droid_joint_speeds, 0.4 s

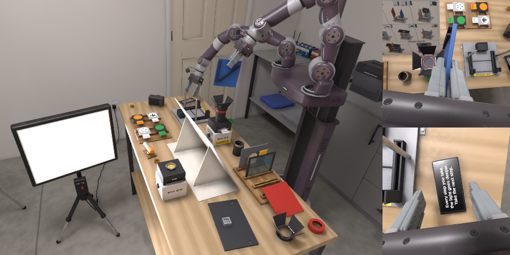R joints 24 67 13 65 -129 -28 -98, 600 -337 74, 39 23 -89, 50 -87 0, 73. L joints -25 1 10 117 135 -25 64, 470 73 406, 60 6 -80, 5 -100 -3, 10. Torso joints 815. Base. Camera 825 1283 810, -13 -84 -53, -99 12 4

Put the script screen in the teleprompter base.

[-0.05, 0.39, -0.13, -0.34, -0.09, -0.02, 0.15, 0.22, 0.00, 0.00, 0.00, 0.00, 0.00, 0.00, 0.00, 1.00, 0.000, 0.000, 0.000, 0.000]
